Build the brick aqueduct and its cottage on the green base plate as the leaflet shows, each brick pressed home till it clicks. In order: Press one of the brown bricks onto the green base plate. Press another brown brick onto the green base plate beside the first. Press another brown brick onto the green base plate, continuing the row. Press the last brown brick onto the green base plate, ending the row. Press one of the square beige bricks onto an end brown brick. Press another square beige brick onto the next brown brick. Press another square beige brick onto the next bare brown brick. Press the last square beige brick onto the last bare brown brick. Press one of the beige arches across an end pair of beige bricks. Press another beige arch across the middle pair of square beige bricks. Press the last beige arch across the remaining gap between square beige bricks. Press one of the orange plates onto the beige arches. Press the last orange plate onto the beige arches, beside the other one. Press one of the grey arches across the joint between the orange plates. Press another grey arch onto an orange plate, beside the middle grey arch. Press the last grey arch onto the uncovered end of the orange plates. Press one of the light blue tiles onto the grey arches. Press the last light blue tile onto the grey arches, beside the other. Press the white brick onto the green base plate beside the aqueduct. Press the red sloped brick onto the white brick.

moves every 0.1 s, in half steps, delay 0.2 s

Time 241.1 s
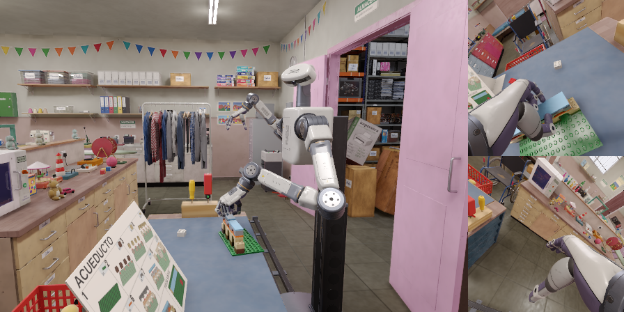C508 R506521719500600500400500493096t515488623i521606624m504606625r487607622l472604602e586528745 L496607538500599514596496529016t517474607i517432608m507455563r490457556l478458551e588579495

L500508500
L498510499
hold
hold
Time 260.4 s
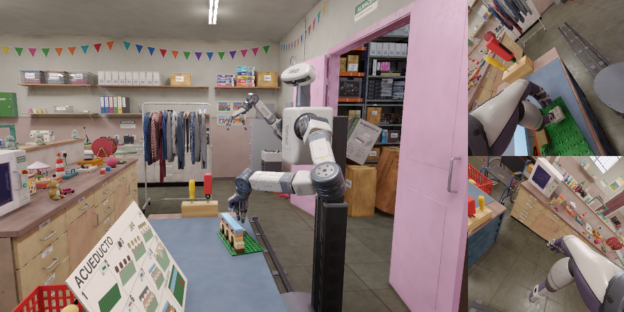C508 R506521719500600500400500493096t515488623i521606624m504606625r487607622l472604602e586528745 L510612547500600500528500404016t516469624i524438625m507437625r490460566l478461560e578554474

hold
hold
hold
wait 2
Li500499500
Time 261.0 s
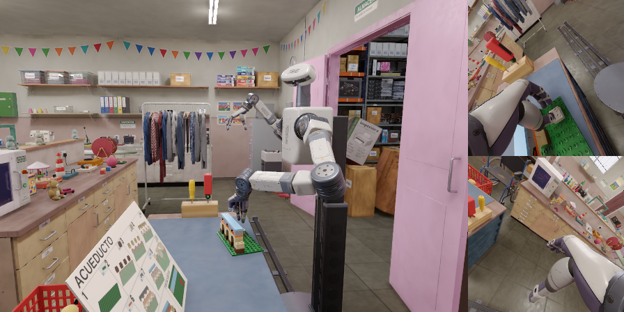C508 R506521719500600500400500493096t515488623i521606624m504606625r487607622l472604602e586528745 L510612548500600500528500404016t516469624i524438625m507437625r490460566l478461560e578554474

Lt499508502i499490502m499506495
Lt499522503i498475503m498518480
Lt500535500i496467500m499519464
Lt500535497i493469496m500510461
Li494480496m500501472
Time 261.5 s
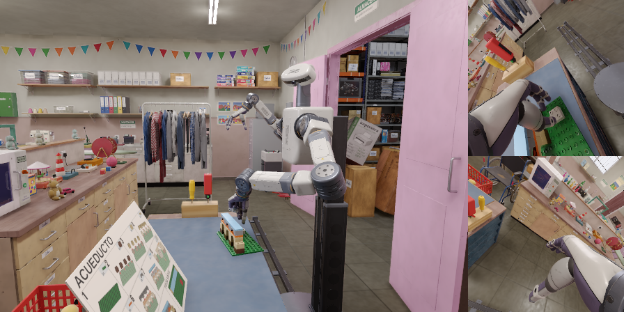C508 R506521719500600500400500493096t515488623i521606624m504606625r487607622l472604602e586528745 L510612548500600500528500404032t515483627i523420629m506451612r490460566l478461560e578554474

Li495490497m501500487
Lm501501494
Lm501500497
L500492500500498500500t501487501i500509501
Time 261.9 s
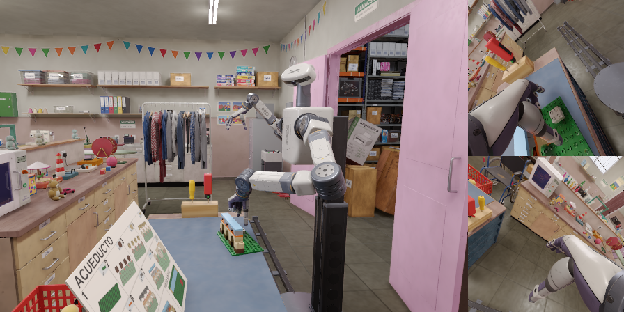C508 R506521719500600500400500493096t515488623i521606624m504606625r487607622l472604602e586528745 L510612548500600500528500404071t515511623i516395624m506457577r490460566l478461560e578554474

L497470498500492500500t500484501i500512501
L490452490500488500500t500486501i500513501
L480446479500486500500t500488500i500512500
L469454467500486500500t500487500i500513500
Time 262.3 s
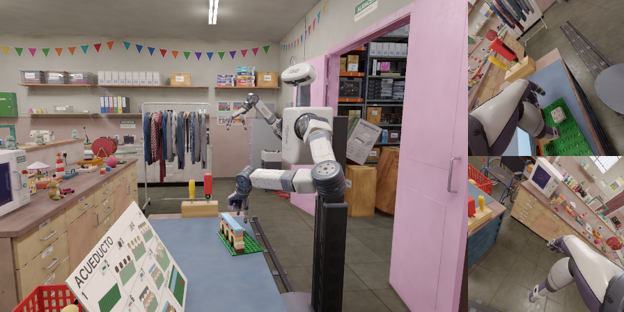C508 R506521719500600500400500493096t515488623i521606624m504606625r487607622l472604602e586528745 L509608547500600500531500405053t515499624i515406625m506456574r490460566l478461560e578552474

L458466455500484500500t500487500i500512500
L449480443500482500500t500498500i500502500
L439490434500480500500t501489499i501511499m500500498r500500498l501500498
L430500428500478500500t500498500i500504500m500501500r499500500l501500500
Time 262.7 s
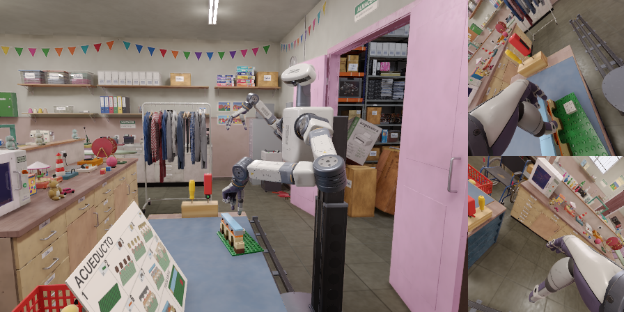C508 R506521719500600500400500493096t515488623i521606624m504606625r487607622l472604602e586528745 L502599539500600500542500409031t515485625i515420625m506456574r490460566l478461560e577547471

L428506424500476500500t500498500m500500501r500500501
L427506423500476500500m500500501r500500501
L429506423500478500500t500501500
L428506424499478502500
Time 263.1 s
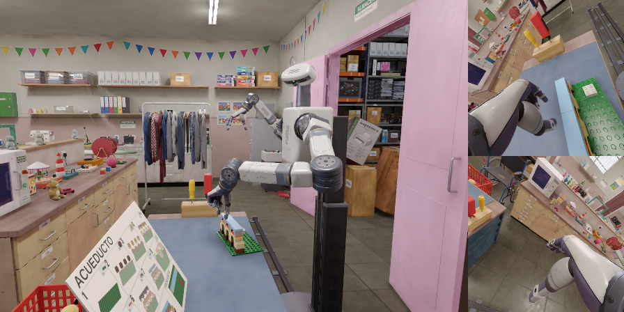C508 R506521719500600500400500493096t515488623i521606624m504606625r487607622l472604602e586528745 L488599524500600500556500417026t515481624i515425625m506457574r490460566l479461560e575547472

L426506420499476502500
L427506423500476500500
L427506423499476502500
L425508422497476501500
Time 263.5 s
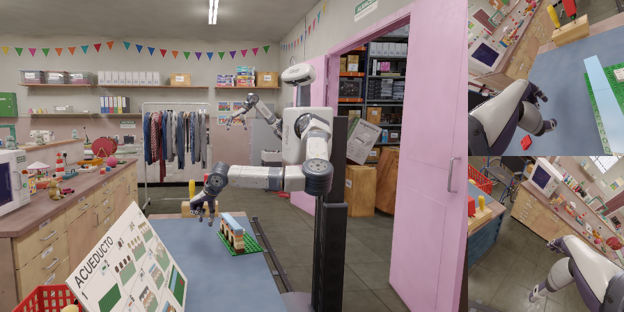C508 R506521719500600500400500493096t515488623i521606624m504606625r487607622l472604602e586528745 L472601507500600501570500428027t515482624i515425625m506456574r490460566l479461560e568551474

L429508423497476501500
L430508425499478502500
L433514428499478502500
L442522439497480501500
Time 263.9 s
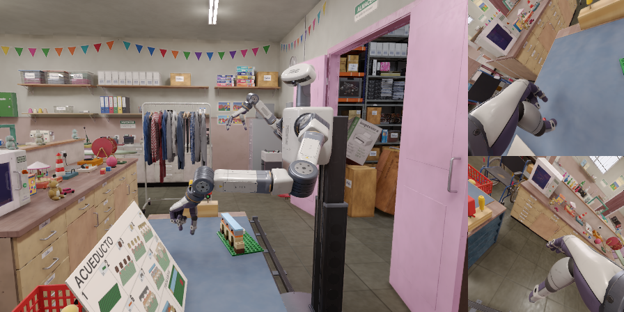C508 R506521719500600500400500493096t515488623i521606624m504606625r487607622l472604602e586528745 L457602490500600500581500441027t515482624i515425625m506456574r490460566l479461560e557553479

L452532450497482501500
L463540462499484502500
L475550473499486502500
L485552483497488501500
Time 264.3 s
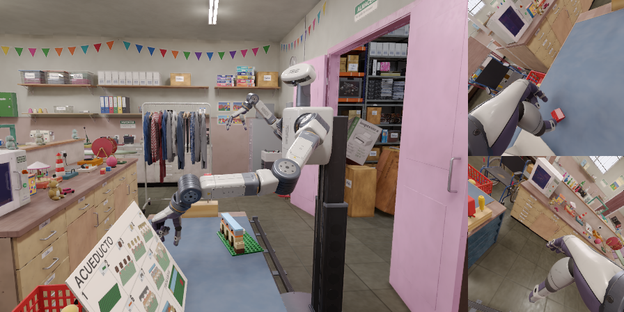C508 R506521719500600500400500493096t515488623i521606624m504606625r487607622l472604602e586528745 L445607478500600501588500453027t515482624i515425625m506456574r490460566l479461560e544553486

L493544493498492499500
L497530498
L499514502
L500504500499500502500
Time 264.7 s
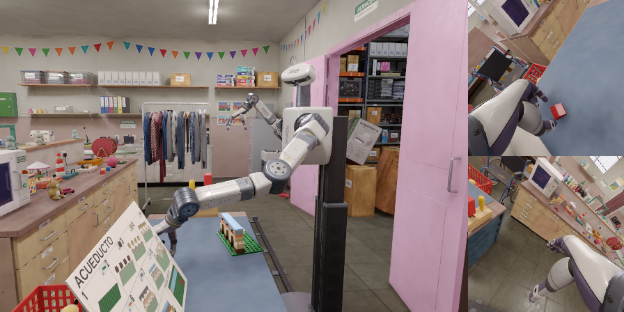C508 R506521719500600500400500493096t515488623i521606624m504606625r487607622l472604602e586528745 L442617475501600501592500460027t515482624i515425625m506456574r490460566l479461560e537554492

hold
hold
hold
L498514499500498500500
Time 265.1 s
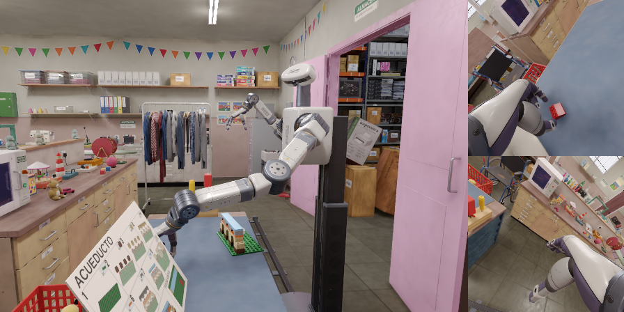C508 R506521719500600500400500493096t515488623i521606624m504606625r487607622l472604602e586528745 L442618475500600500592500460027t515482624i515425625m506456574r490460566l479461560e537555492

L496530499
L494536501
L497530501
L500518500
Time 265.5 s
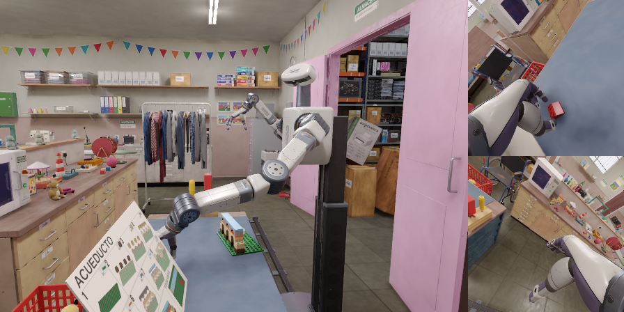C508 R506521719500600500400500493096t515488623i521606624m504606625r487607622l472604602e586528745 L442622475500600500592500461027t515482624i515425625m506456574r490460566l479461560e535555494

hold
hold
L500500500t500499500i500501500
Lt500494499i500505499m500500499r500500499l500500499
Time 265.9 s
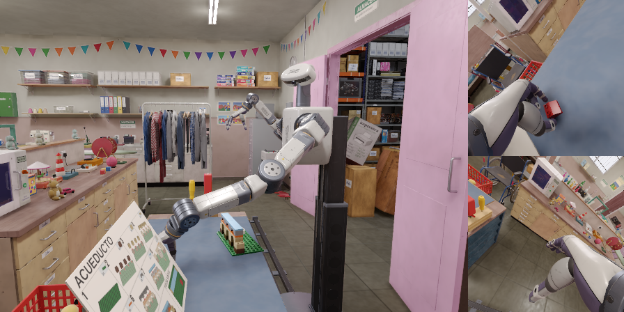C508 R506521719500600500400500493096t515488623i521606624m504606625r487607622l472604602e586528745 L442625475500600500592500461027t515482624i515425625m506456574r490460566l479461560e533555497

Lt500499500i500501500m499500500r499500500
Lt500494499i500505499m500500499r500500499
L500500500t500497500i500503500m500500501r500500501
hold
Lt500498501i500503501m500500501l500500501
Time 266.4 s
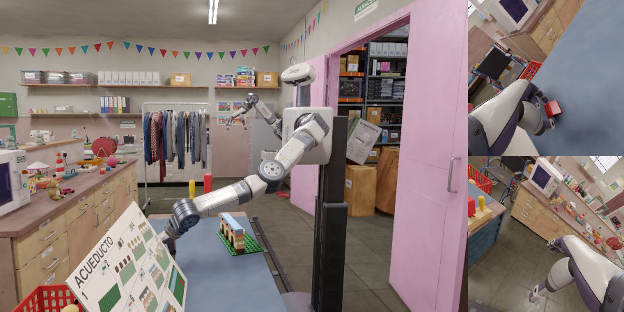C508 R506521719500600500400500493096t515488623i521606624m504606625r487607622l472604602e586528745 L442626475500600500592500461022t515479624i515427625m506456574r490460566l479461559e533555497

Lt500497500
Lt500496500i500504500
Lt500498499r500500499
Lt501491498i501509498m500500498r500500498l500500498
Lt501485496i502515496m500500497r500500497l501500497
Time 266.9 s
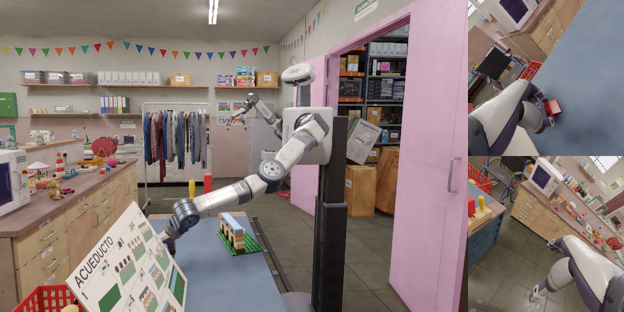C508 R506521719500600500400500493096t515488623i521606624m504606625r487607622l472604602e586528745 L442625475500600500592500461016t515475624i515431626m506457574r490460567l478461560e533555497

Lt501483496i502517495m500500497r500500497
Lt501483496i502517495m500500497r500500497l501499497
Lm500500497r500500497
Lm500500497r500500497l500500498
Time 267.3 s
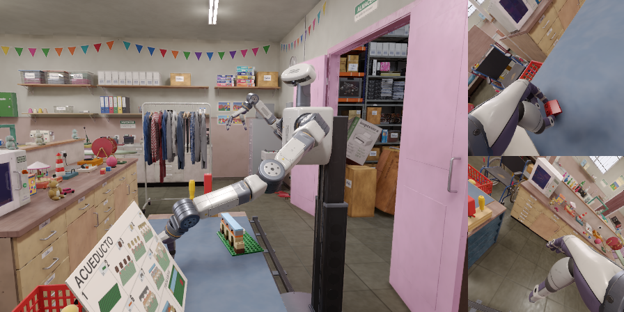C508 R506521719500600500400500493096t515488623i521606624m504606625r487607622l472604602e586528745 L442626475500600500592500461014t515474624i515432625m506457571r490460563l479461557e533555497

Lm500500497r500500497l500500498
L500496500
L500478500500498500500m500500497r500499497l500499498
L505458503500496500500
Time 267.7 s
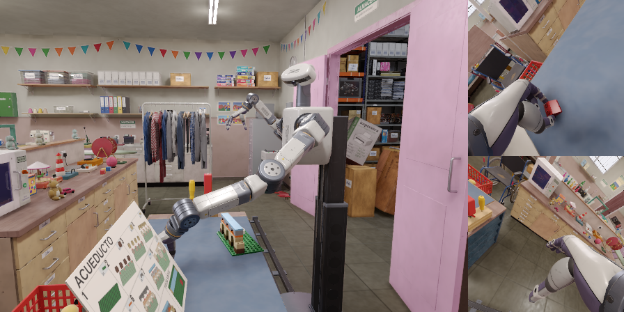C508 R506521719500600500400500493096t515488623i521606624m504606625r487607622l472604602e586528745 L442625475500600500592500461014t515474624i515432625m506456568r490460560l479460554e533555497

L518448517500492500500m500500497r500499498l500499498
L535450534500488500500
L552456552502484501500e595502439
L563462567502482501500m500499499r500499499l500499499
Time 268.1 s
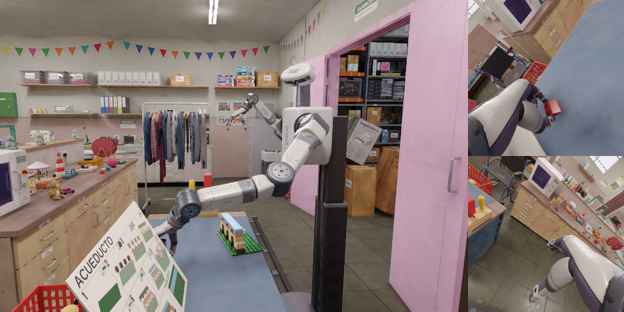C508 R506521719500600500400500493096t515488623i521606624m504606625r487607622l472604602e586528745 L444617478500600500594500465014t515474624i515432625m506456565r490459557l478459552e540556491

L571468577503482499500
L571470577503482499500
L571470577502482501500m500499499r499499499
L571470577502482501500
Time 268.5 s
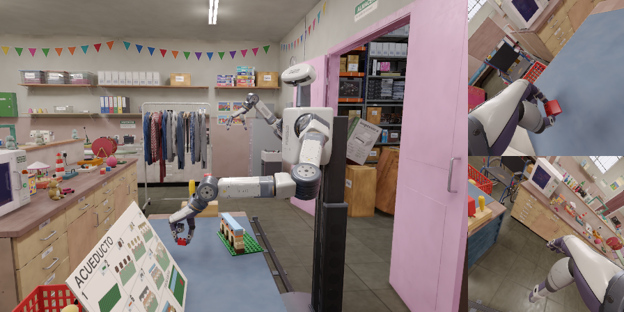C508 R506521719500600500400500493096t515488623i521606624m504606625r487607622l472604602e586528745 L458609491500600500597500477015t515474624i515432625m506456563r490458556l478458551e560555479

L569470576503482502500
L570470575503480499500
L570472575503480499500
L570470575503482499500
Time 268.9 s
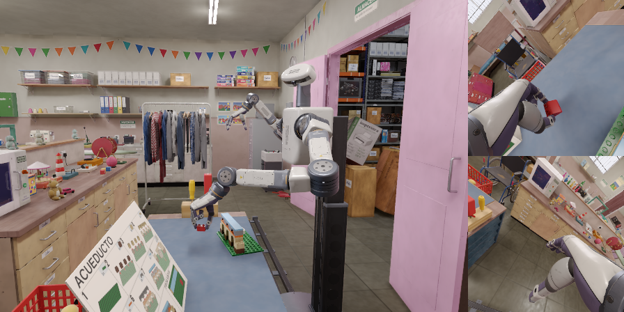C508 R506521719500600500400500493096t515488623i521606624m504606625r487607622l472604602e586528745 L473603507498600500600502491015t515474624i515432625m506455562r490458556l478458551e573551474

L572470576502482501500
L570472575500482500500
L567474572501482498500
L563478567501482498500
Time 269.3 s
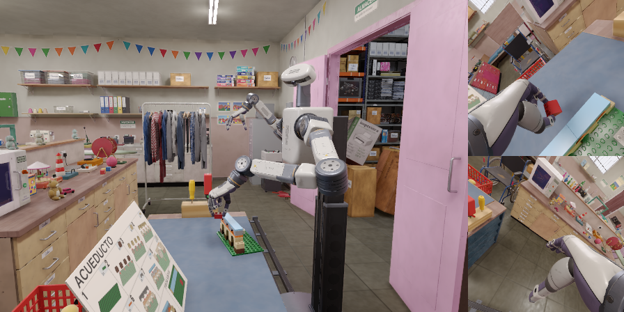C508 R506521719500600500400500493096t515488623i521606624m504606625r487607622l472604602e586528745 L488597523497600500600503505015t515474624i515432625m506455562r490458556l478458551e579550472

L559488562501484498500
L554500556500486500500
L545518548500488500500
L536534539500488500500
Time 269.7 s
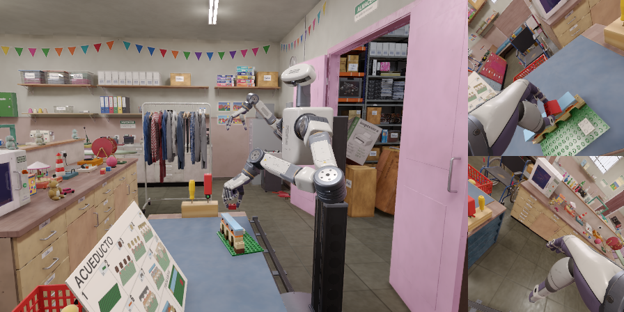C508 R506521719500600500400500493096t515488623i521606624m504606625r487607622l472604602e586528745 L501593537497600500598503517015t515474624i515432625m506455562r490458556l478458551e580557476

L527552528501488498500
L518568520501488498500
L510574510500488500500
L505568503499488502500
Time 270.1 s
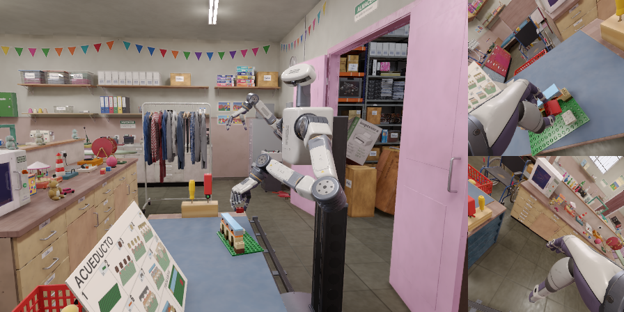C508 R506521719500600500400500493096t515488623i521606624m504606625r487607622l472604602e586528745 L508601545497600501596503526015t515474624i515432625m506455562r490458556l478458551e582568483

L502554501500492500500
L500538500
L498520499
L500508500
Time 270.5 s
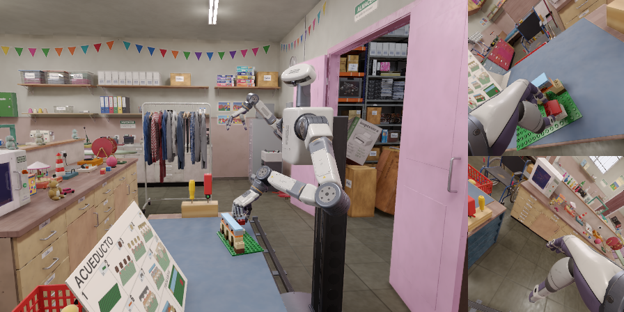C508 R506521719500600500400500493096t515488623i521606624m504606625r487607622l472604602e586528745 L509614546497600500594503533015t515474624i515432625m506455562r490458556l478458551e587573488

hold
L500502500
hold
hold
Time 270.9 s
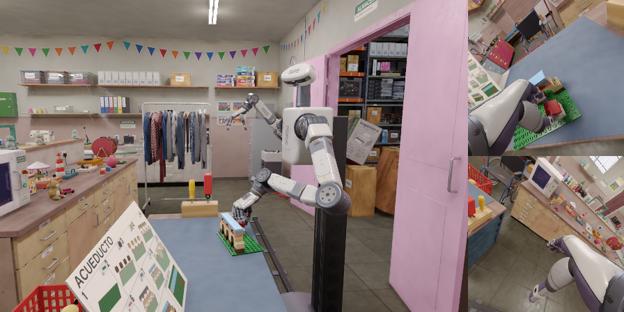C508 R506521719500600500400500493096t515488623i521606624m504606625r487607622l472604602e586528745 L509616546497600500594503533015t515474624i515432625m506455562r490458556l478458551e587574488

hold
L502502497502498501500
L502504494502498504500
L502506494501498503500
hold
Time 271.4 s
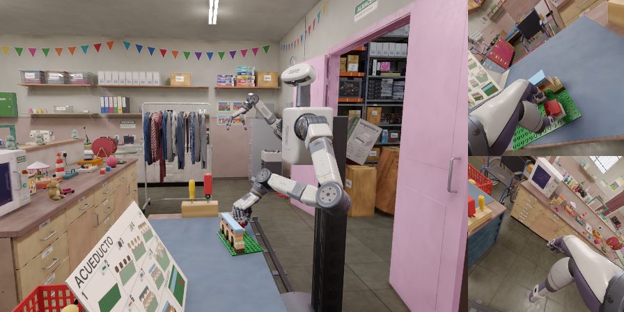C508 R506521719500600500400500493096t515488623i521606624m504606625r487607622l472604602e586528745 L509617545496600501594503534015t515474624i515432625m506455562r490458556l478458551e588573488

L500506500
L500508500
L500510500
L500508500
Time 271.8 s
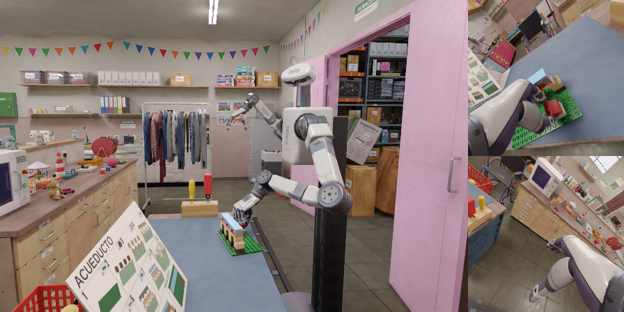C508 R506521719500600500400500493096t515488623i521606624m504606625r487607622l472604602e586528745 L509618545495600501594504534015t515474624i515432625m506455562r490458556l478458551e589573488

L500508500
hold
hold
hold
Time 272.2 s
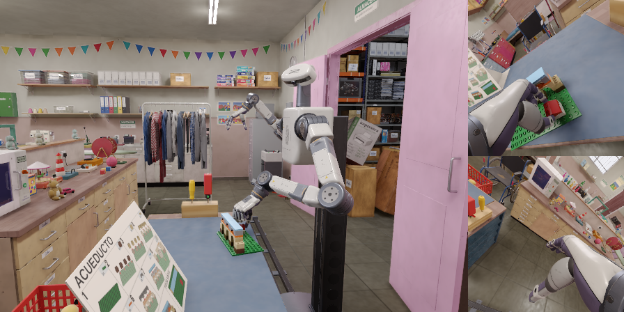C508 R506521719500600500400500493096t515488623i521606624m504606625r487607622l472604602e586528745 L510619545495600501594504534015t515474624i515433625m506455562r490458556l478458551e589573488

L500512500t502481494i503519494r500499500
L500516500
L500518500501500498500
L500520500t502481495
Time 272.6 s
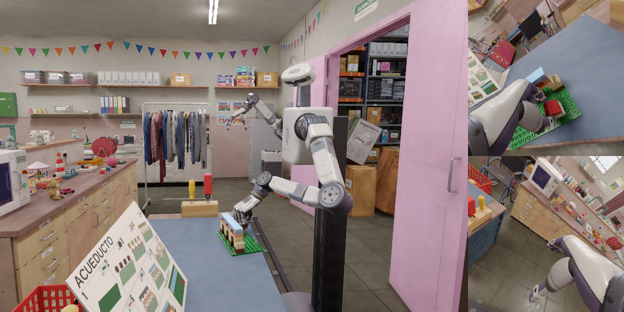C508 R506521719500600500400500493096t515488623i521606624m504606625r487607622l472604602e586528745 L510619545495600501594505534015t514473624i515433625m506455562r490457556l478458551e589573488

hold
hold
hold
L500508500
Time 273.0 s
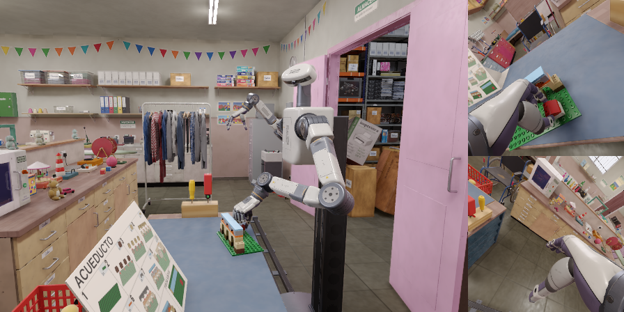C508 R507521720500600500400500493096t515488623i521606624m504606625r487607622l472604602e586528745 L509620545495600502594504534015t514473623i515433625m506455562r490457556l478458551e590573488

L500500500
L500500500
hold
hold
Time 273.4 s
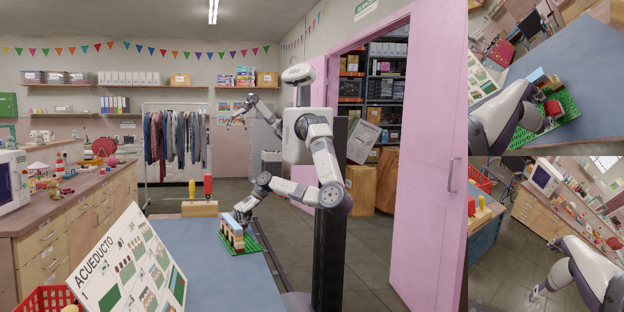C508 R506521719500600500400500493096t515488623i521606624m504606625r487607622l472604602e586528745 L509619545496600502594504534015t514473624i515433625m506455562r490457556l478458551e589573488

L500508500
L500512500e498496499
L500516500
L500518500
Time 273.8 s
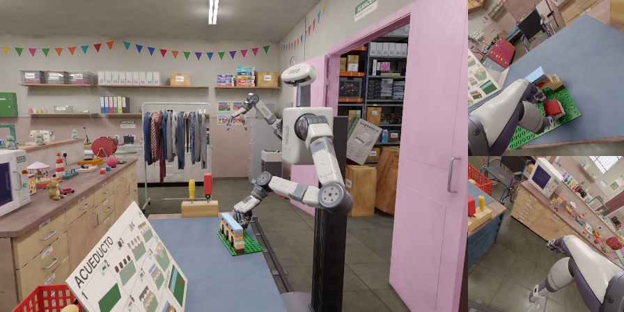C508 R506521719500600500400500493096t515488623i521606624m504606625r487607622l472604602e586528745 L509620545495600502594504534015t514473624i515432625m506455562r490457556l478458551e589573488

hold
hold
L500522500
L500526500
hold
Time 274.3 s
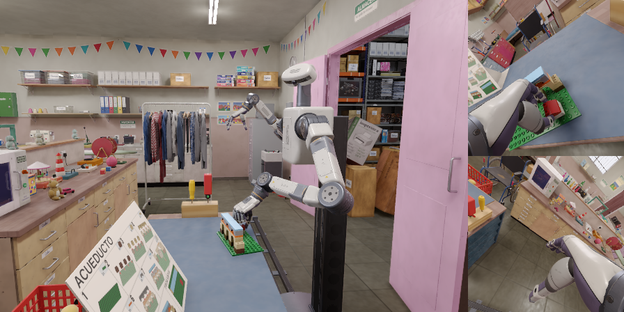C508 R507521720500600500400500493096t515488623i521606624m504606625r487607622l472604602e586528745 L509620545495600501594504534015t514473624i515433625m506455562r490457556l478458551e589573488

hold
hold
L501512498t501490498i501510498
L501502498t500499500i500500501
L501502498t500502500i500498500
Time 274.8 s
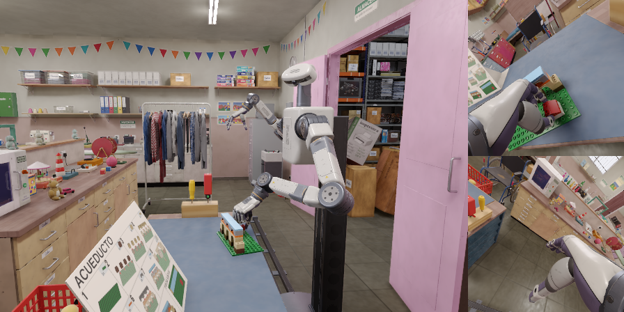C508 R507521720500600500400500493096t515488623i521606624m504606625r487607622l472604602e586528745 L509620545494600501594505534015t514473624i515433625m506455562r490457556l478458551e589573488

L501498498t500504500i500496500
L501476498
L500450500
L499426502t500502500m500501504r500501502l500501501
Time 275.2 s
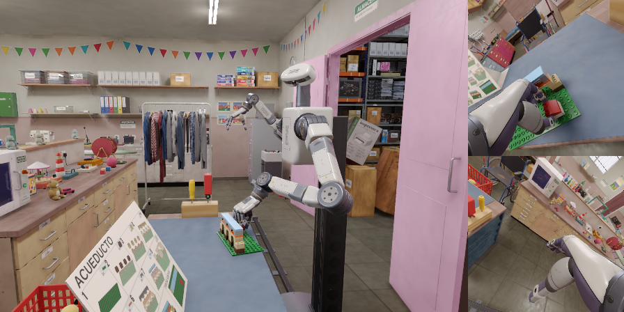C508 R506521719500600500400500493096t515488623i521606624m504606625r487607622l472604602e586528745 L510620545496600502594504534019t514476624i515430625m506455562r490457556l478458551e589573488

L495418504t500506500i500495500m500501506r500502506l501502505e467494495
L484420513t501518500i500483500r500501504l501503505e452506506
L471434524t501521500i500479500m500500506r500503504l500501504e439522526
L456446536t501517500m500500505r500502504l500500503e423534545
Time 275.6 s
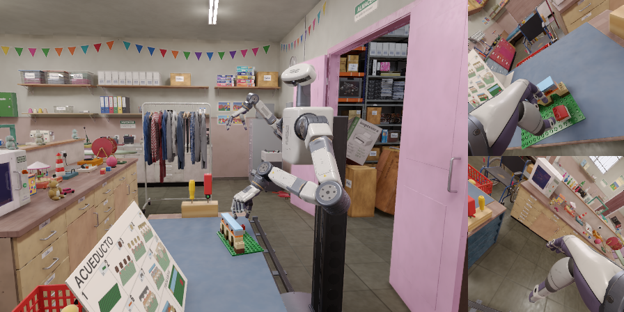C508 R506521719500600500400500493096t515488623i521606624m504606625r487607622l472604602e586528745 L509606545495600501594504534023t514479624i515427625m506456566r490458558l478459553e585572487

L447458542m500501505
L451472539
L464482531r500499502l501500501
L481492516
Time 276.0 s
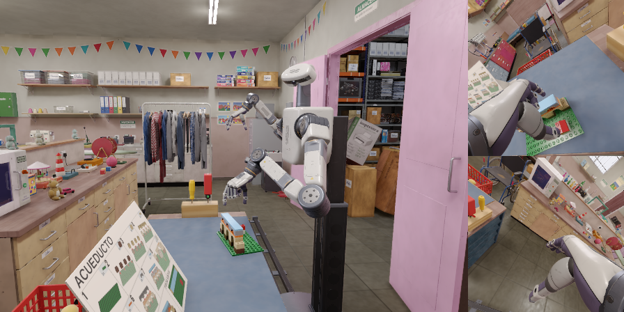C508 R506521719500600500400500493096t515488623i521606624m504606625r487607622l472604602e586528745 L501594552496600502594504534054t515500624i515406625m506456573r490461564l478460557e570577495

hold
L500500500l500501501
hold
hold
